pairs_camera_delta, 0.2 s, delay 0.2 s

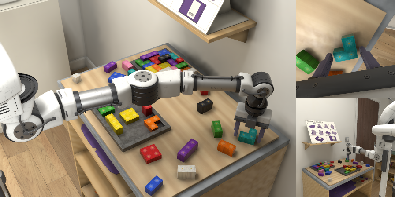R 346 128 1250, 0 76 65, 92 25 -29, 69. Base. Camera 953, 0 -76 -65

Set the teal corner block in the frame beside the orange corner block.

position x=+0 y=+0 z=+0 rotation rx=+0.0 ry=+0.3 rz=+0.0 grip=-24 | base forward=+0 left=+0 turn_left=+0.0
